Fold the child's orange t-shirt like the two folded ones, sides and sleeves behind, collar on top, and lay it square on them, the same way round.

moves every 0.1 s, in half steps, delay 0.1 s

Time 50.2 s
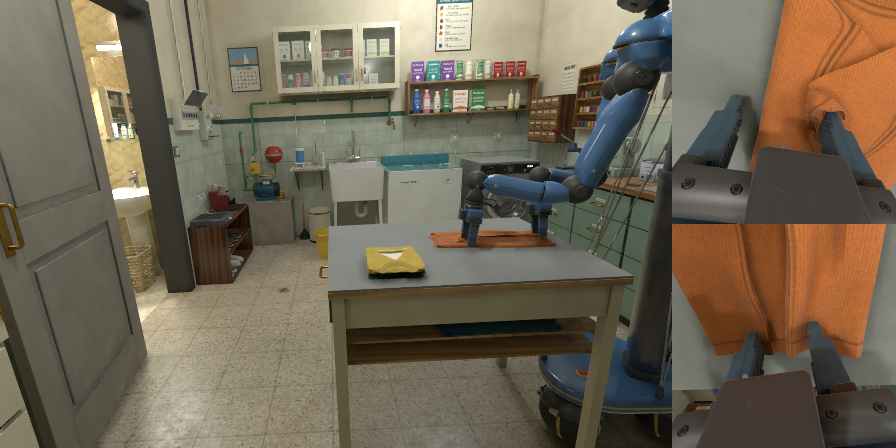C517 R694623579499598479506521598044e769573622 L620622567489599498506503600075e704571546

R500496482496500500500 L497498454
R499492485496500500500 L497494456
R498482488496500500500 L498486465500500500500
R499474489496500500500 L498476474502500499500
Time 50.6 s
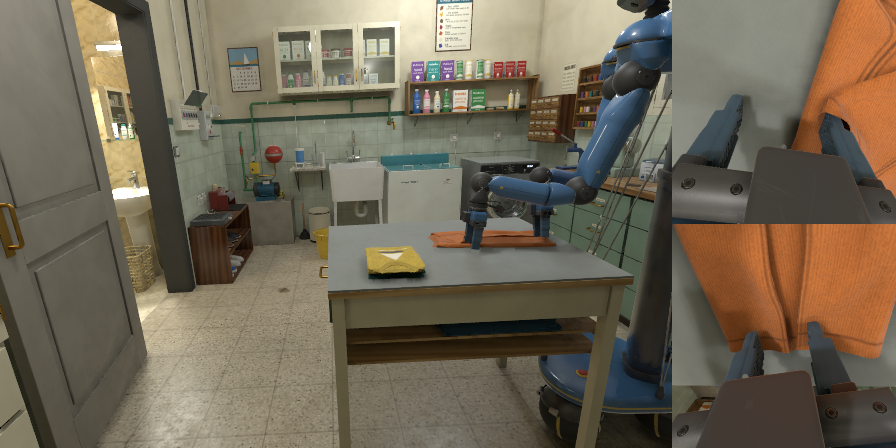C517 R694621576499597476506524597044e768573621 L620621557489599498506503600075e704571543

R501466493 L500464482504500500500
R501462497 L501456488
R500474500 L501470493502500499500
hold
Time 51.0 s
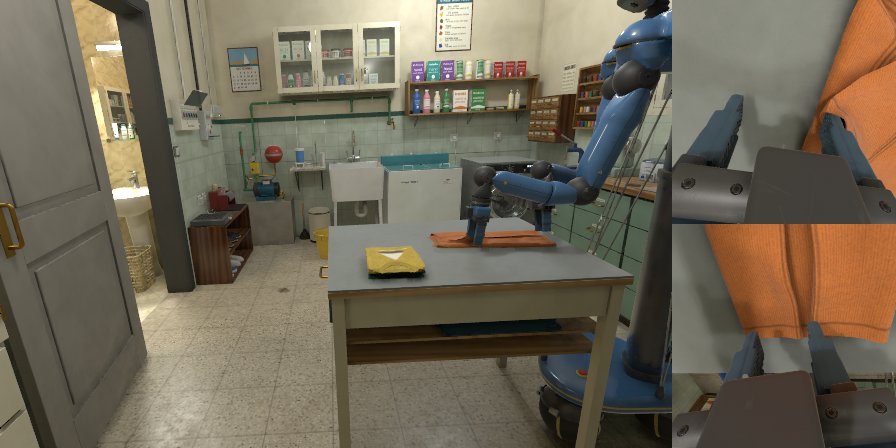C517 R694614574498597474506526596044e767572621 L620613554489599500507500600075e704571542

R500500500
hold
hold
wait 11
L501498506
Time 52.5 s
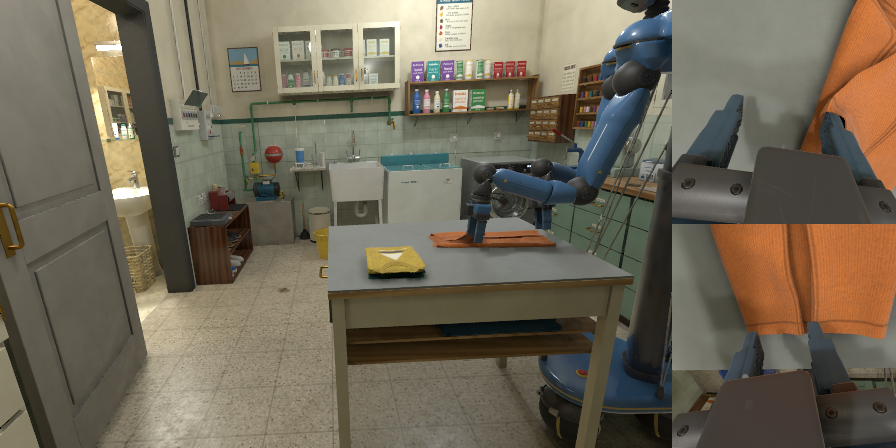C517 R694614574499597474506526596044e767572621 L620613554490599501507500600075e703571542

L499498512
L499496516
L500496518
L500498518
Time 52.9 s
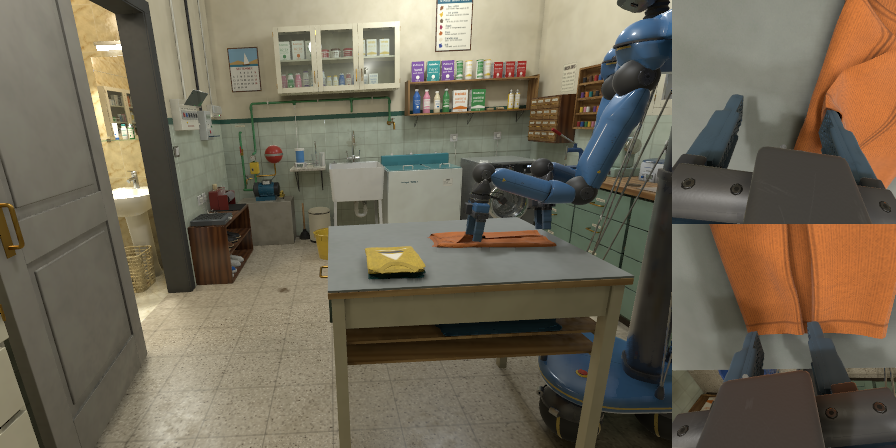C517 R694614574499597474506526596044e767572621 L620613557490599501506500600075e703571543

L502498517
L502498517
L500498518
hold
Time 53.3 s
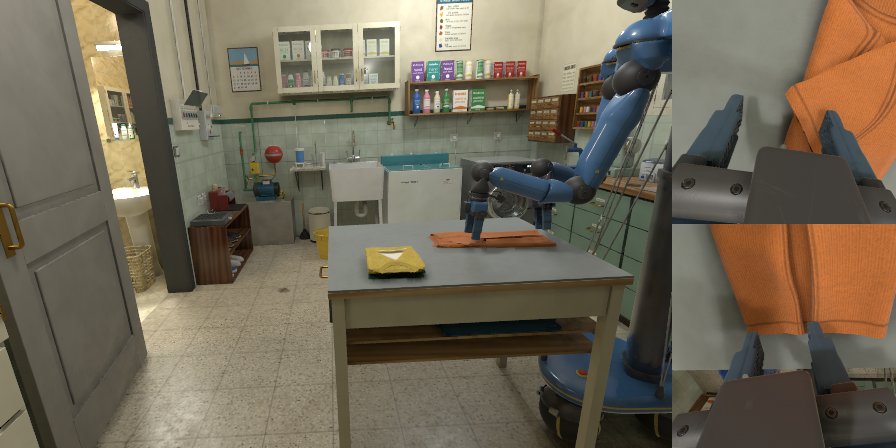C517 R694614574499597474506526596044e767572621 L620612561490599501507500600075e702571545

hold
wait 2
L501500502
R501500502 L500500504 B500500501
R500500504500502500500 L500500509500502500500 B500500503
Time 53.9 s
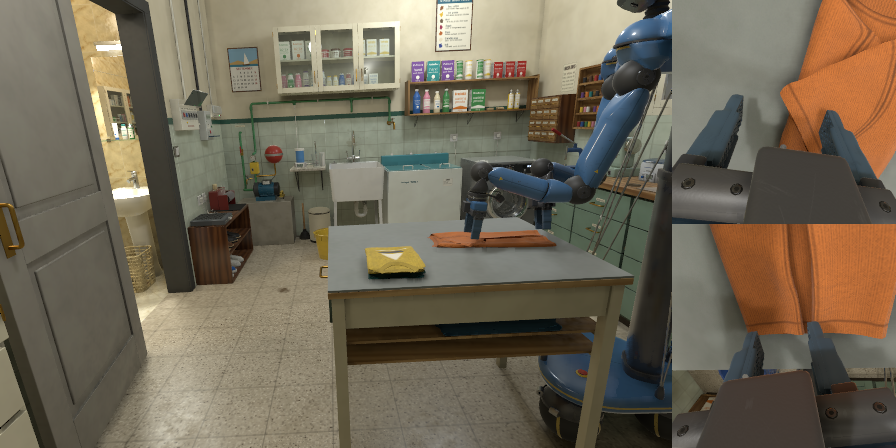C517 R694614574499597474506526596044e767572621 L620612562490599501506500600075e702571545

R501498506 L499500512 B500500506
R500498509500502500500 L498500514500502500500 B500500507
R500500509500504500500 L498498519500504500500 B500500509
R501500511500504500500 L498498523500506500500 B500500510
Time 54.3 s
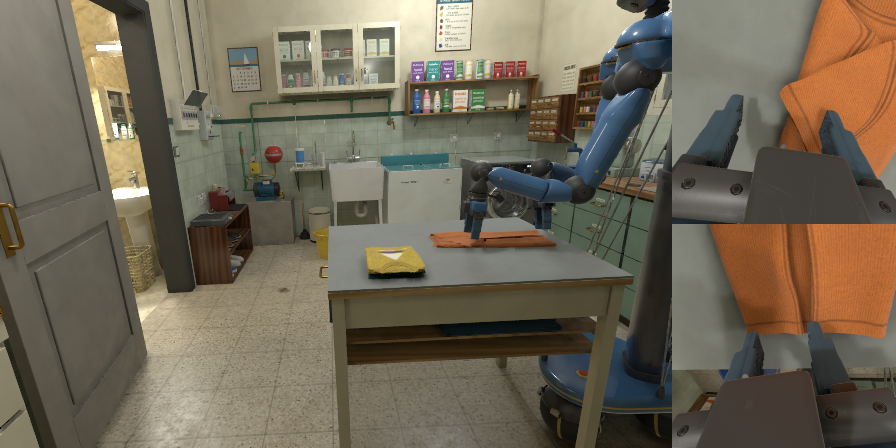C517 R694614574499597474506526596044e767573621 L620612562490599501507500600075e702570544

R500500513500504500500 L499500525 B500500512
R502500517500506500500 L499500530501504502500 B500500513
R501500517500506500500 L498498534501506502500 B500500515
R501500517500506500500 L499498536500508500500 B500500516
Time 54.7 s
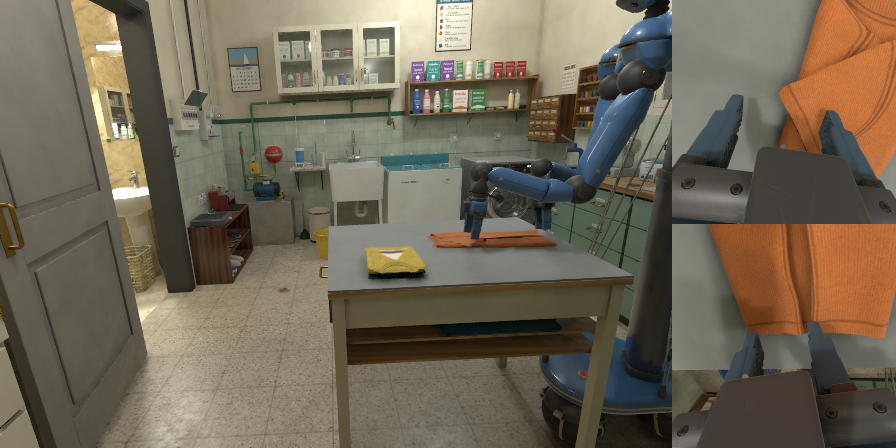C517 R694614574499597474506526596044e766573622 L620612562489599501507500600075e702570543

R500498520500508500500 L499500538500508500500 B500500518
R501500522500508500500 L500500539500508500500 B500500519
R501500523501508502500 L498500542500508500500 B500500520
R501500523501508502500 L498498544500508500500 B500500520
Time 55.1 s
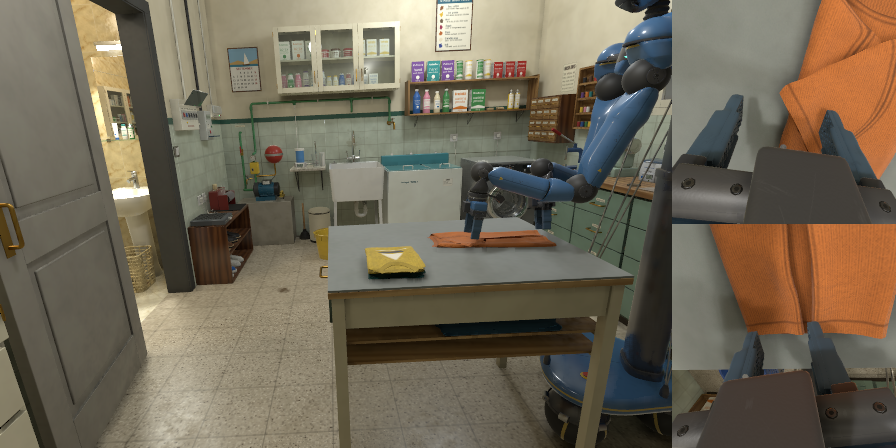C517 R694614574498597474506526596044e766574624 L620613561489599500507501600075e702569542

R501500525500508500500 L499498548502508499500 B500500521
R501498525500508500500 L499500549502508499500 B500500522
R502498525500510500500 L498500549500510500500 B500500523
R502500527500510500500 L497498549500510500500 B500500524
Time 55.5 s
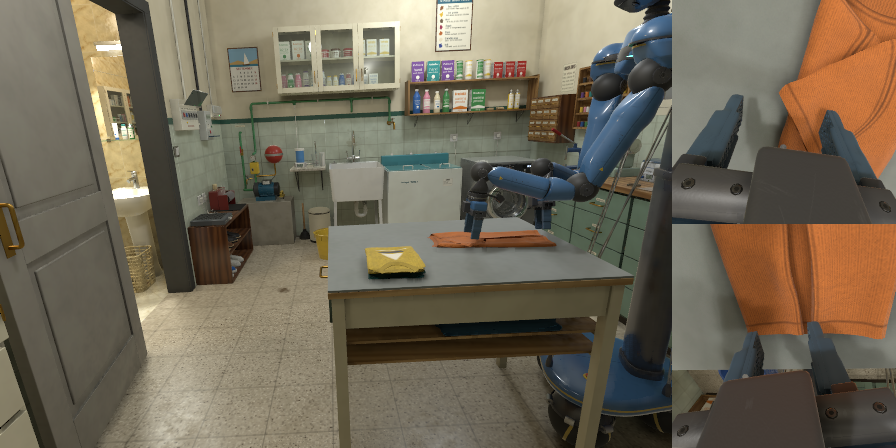C517 R694614574498597474506526596044e765574625 L620612562490599501507500600075e702567540

R502500527500510500500 L497500551500510500500 B500500524
R501500527500510500500 L498500552500510500500 B500500524
R501500529500508500500 L499498552500508500500 B500500524
R500500527500508500500 L498498552500508500500 B500500524
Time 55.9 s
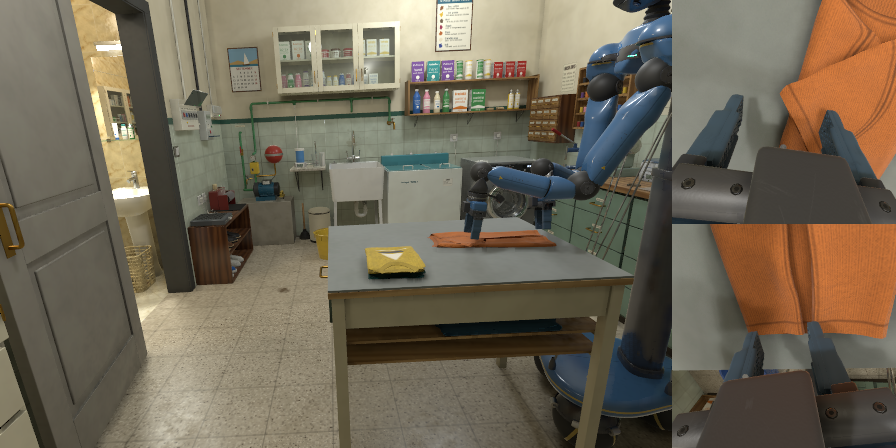C517 R694614574498596474506526596044e764575626 L620612561490599500506501600075e702566539

R502500526500510500500 L497500552502510500500 B500500524
R503500526500510500500 L498500551502510500500 B500500523
R501500526500510500500 L499500549500510500500 B500500523
R500500526502508500500 L498498547500508502500 B500500522
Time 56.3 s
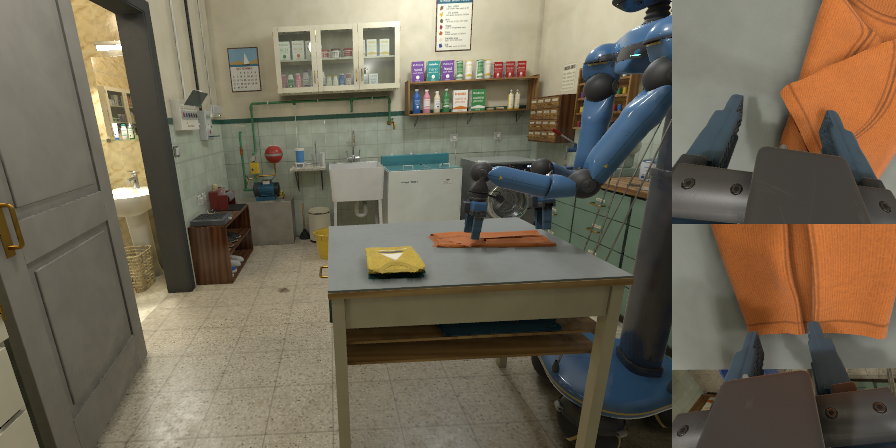C517 R694614574498596474506526596044e763575628 L620613561490599500507500600075e702564538

R502500526502508500500 L499498547500508500500 B500500522
R501498522500508500500 L498498547500508500500 B500500521
R501498522500508500500 L497500543500508500500 B500500520
R502500522500508500500 L498500540500508500500 B500500519
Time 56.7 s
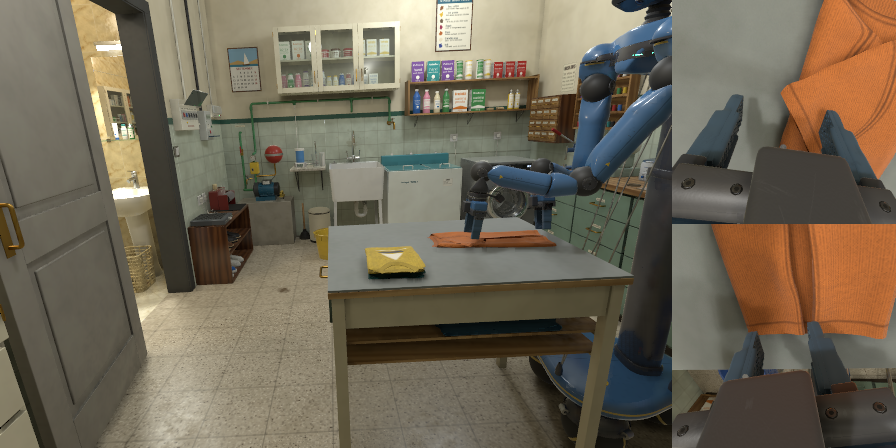C517 R694614574498597474506526596044e762575628 L620613561490599500506501600075e702562538

R502500520500508500500 L499500538502508500500 B500500518
R501500518500506500500 L498498536502506500500 B500500517
R501500516500506500500 L498498532500506500500 B500500515
R501500516500506500500 L497500530500506500500 B500500514
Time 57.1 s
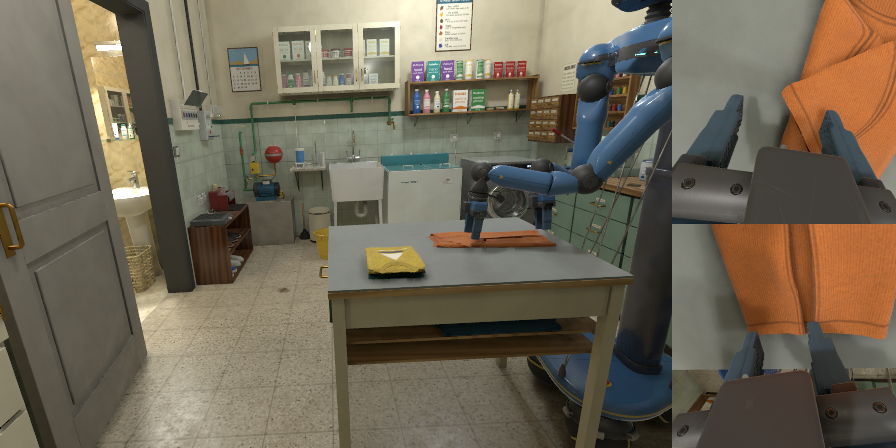C517 R694614574498597474506526596044e762575629 L620612561490599501506500600075e702560537

R500500514500504500500 L499500526500506500500 B500500512
R500500512500504500500 L498498522 B500500511
R500498510500504500500 L500500520500504500500 B500500509
R500498508 L500500516 B500500508
